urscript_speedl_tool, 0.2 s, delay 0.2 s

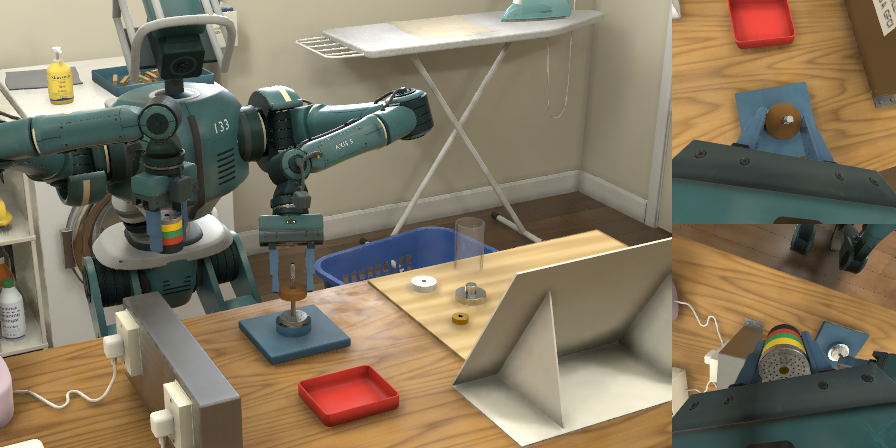R -280 701 1643, -1 100 0, 55 1 83, 47. L -75 800 1669, 4 83 -55, -100 1 -6, 47. Base. Camera 902, 0 38 92, 100 0 0

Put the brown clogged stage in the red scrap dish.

speedl(in_tool([0.000, 0.000, 0.000, 0.00, 0.00, 0.00]), a=5) # right
rq_move(164) # right
speedl(in_tool([0.078, -0.004, -0.110, 0.01, -0.01, -0.01]), a=5) # left
rq_move(156) # left
set_base([0.000, 0.000, 0.00])
